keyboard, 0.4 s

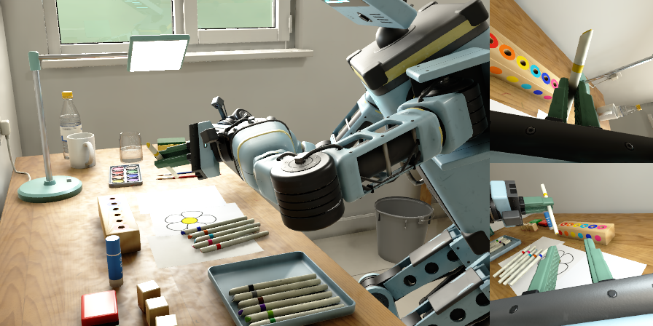R -121 333 1247, -49 6 -87, -87 1 49, 34. L -180 305 1031, -97 23 11, -10 -71 70, 10. Base. Camera 461, 0 29 96, 100 1 0

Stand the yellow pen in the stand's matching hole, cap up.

L> a10 f3 s15 k30 q6 j7 x10
